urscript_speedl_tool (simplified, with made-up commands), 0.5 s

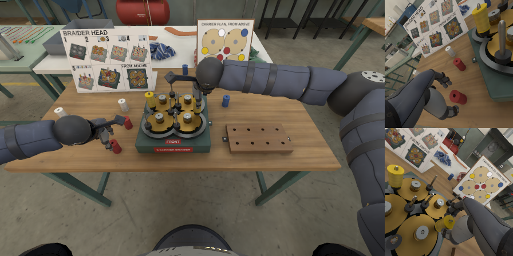R 20 418 461, -2 100 1, -4 -1 100, 25, tips 15 26 124, 24 66 125, 7 65 125, -10 42 56, -22 42 51. L -309 493 332, 0 100 0, 37 0 -93, 54, tips 15 -12 125, 23 -82 126, 7 -81 125, -10 -40 66, -22 -39 59. Base. Head 0 52. Camera 569, 0 78 62, 100 0 0

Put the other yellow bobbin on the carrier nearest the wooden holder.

right: speedl(in_tool([0.000, 0.000, -0.002, 0.00, 0.00, 0.00]), a=5)
right: rq_move(171)
right: set_thumb([-0.006, -0.059, 0.017])
right: set_index([0.004, 0.035, 0.008])
right: set_middle([0.001, 0.031, 0.010])
right: set_ring([0.000, 0.000, 0.000])
right: set_little([0.000, 0.000, 0.000])
left: speedl(in_tool([0.001, 0.004, 0.046, 0.00, 0.00, 0.00]), a=5)
left: rq_move(153)
left: set_thumb([0.000, -0.015, 0.000])
left: set_index([0.000, 0.020, 0.000])
left: set_middle([0.000, 0.019, 0.000])
left: set_ring([0.000, 0.000, 0.000])
left: set_little([0.000, 0.000, 0.000])
set_base([0.000, 0.000, 0.000])
set_head([0.00, 0.00])
